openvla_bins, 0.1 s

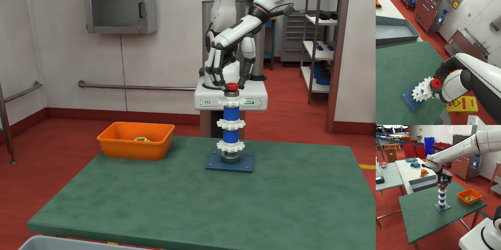R 129 -121 1063, 3 94 34, -98 9 -17, 30, tips 21 41 176, 34 93 178, 8 92 177, -14 61 80, -31 59 72. Base. Camera 517, -2 -94 -35

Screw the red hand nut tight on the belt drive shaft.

128 128 128 129 165 141 28 128 128 128 128 128 128 128 128 128 128 128 128 128 128 128 128 128 128
